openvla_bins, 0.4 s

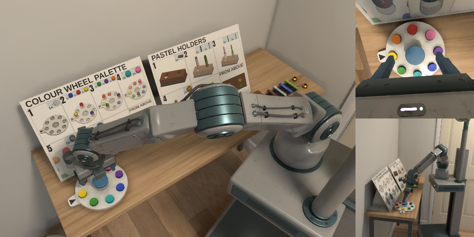R -255 178 935, -13 50 86, 84 -40 36, 91. Base. Camera 893, 0 -67 -74

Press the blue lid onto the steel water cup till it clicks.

135 111 93 128 128 128 233 128 128 128
